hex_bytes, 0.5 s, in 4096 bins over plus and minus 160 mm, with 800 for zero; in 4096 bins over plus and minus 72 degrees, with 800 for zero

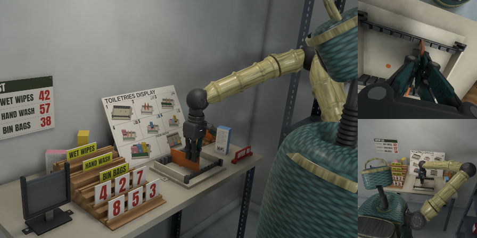R 96 579 1234, 0 100 -1, -67 0 -74, 3. Base. Camera 659, 2 33 94, 100 -7 0

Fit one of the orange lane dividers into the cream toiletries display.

80D8038A9800800800FFF800800800
